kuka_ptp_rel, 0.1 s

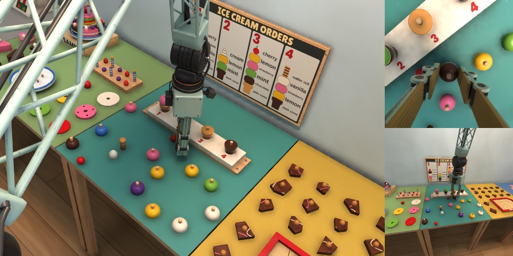R joints -17 56 110 0 14 63, 717 216 56, 0 0 -100, -71 -71 0, 42. Torso joints 224. Camera 62 -288 883, 60 43 -67, 64 -76 9

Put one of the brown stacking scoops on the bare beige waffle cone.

PTP_REL {A1 0.53, A2 -0.59, A3 -1.79, A4 0.00, A5 2.42, A6 -0.52}
GRIP(31.7)
